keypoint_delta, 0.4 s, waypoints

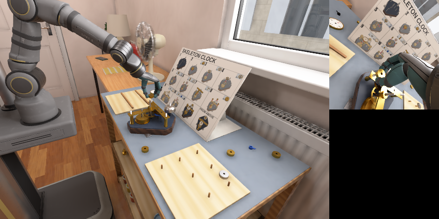R -55 314 673, 0 100 0, 93 0 36, 20, tips 13 22 104, 20 55 106, 6 54 106. Base. Camera 428, 0 50 87, 100 -1 0

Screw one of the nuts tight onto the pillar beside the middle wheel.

R500503500513499506486499495t500504499i500499500m500497499 B500500500
